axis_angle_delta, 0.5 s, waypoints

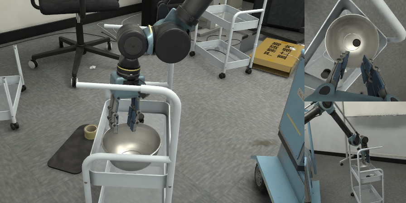R 88 788 454, -9 9 -99, -42 90 12, 45. Camera -665 706 1015, 84 0 -54, 2 -100 4

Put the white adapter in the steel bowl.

position: 9.1 2.7 -3.2; rotation: -0.21 -0.27 0.94 18.1; gripper: 3.5
